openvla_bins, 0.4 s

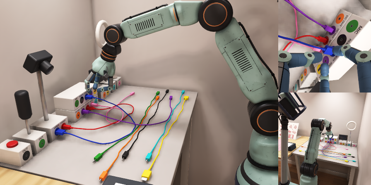R -180 -10 1002, -39 81 44, -87 -48 12, 26, tips 0 -13 134, 22 12 146, -22 13 145. Base. Camera 446, -2 -94 -35

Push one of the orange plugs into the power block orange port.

139 141 88 127 86 115 96 128 123 127 124 126 124 131 126 124 128 128 128
